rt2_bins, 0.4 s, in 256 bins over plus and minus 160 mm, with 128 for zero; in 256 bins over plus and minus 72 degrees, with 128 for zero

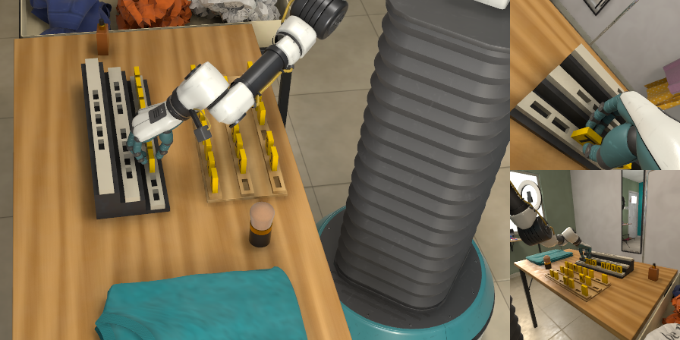R 488 -477 59, -11 -12 -99, 66 -75 2, 17, tips 14 31 125, 24 63 126, 6 63 126, -10 42 57, -22 41 52. Base. Camera 1541 267 1322, -64 -30 -71, -48 87 6

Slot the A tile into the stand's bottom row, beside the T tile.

0 128 128 144 128 128 129 199 128 128 127 128 129 128 128 129 128 128 127 132 128 128 131 128 128 128
